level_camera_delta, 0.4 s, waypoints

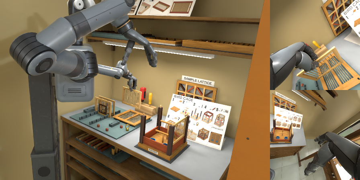R 21 147 876, 0 100 0, 98 0 21, 96, tips 17 -13 122, 29 106 123, 6 107 125, -18 107 121. L 5 483 1620, 4 100 5, -65 6 -76, 1, tips 17 -39 123, 24 -56 125, 6 -56 125, -13 -36 60. Camera 1588, 2 29 96, 100 -6 0

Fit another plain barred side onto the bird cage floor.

R500500500500500500500t500500500i500500500m500500500r500500500 L605450414500502500499t505468484i499516493m500516491r500500501
